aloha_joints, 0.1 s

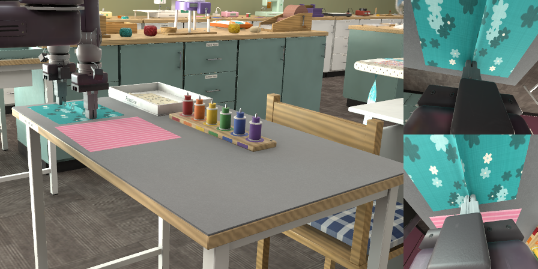R joints -54 64 14 98 -1 4 -36, 273 102 13, 0 0 -100, 100 2 0, 2. L joints 31 24 81 75 9 0 -129, 269 317 13, 0 0 -100, -100 -2 0, 2. Torso joints 814. Base. Camera -353 -1255 378, 58 76 -28, 80 -60 3
[0.547, 0.422, 1.410, 1.312, 0.152, -0.003, -2.248, 0.02, -0.938, 1.124, 0.242, 1.704, -0.016, 0.072, -0.636, 0.02, 0.814, 0.000, 0.000, 0.000]

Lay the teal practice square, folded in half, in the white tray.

[0.546, 0.431, 1.409, 1.304, 0.151, -0.003, -2.247, 0.00, -0.937, 1.126, 0.242, 1.702, -0.020, 0.074, -0.633, 0.00, 0.814, 0.000, 0.000, 0.000]
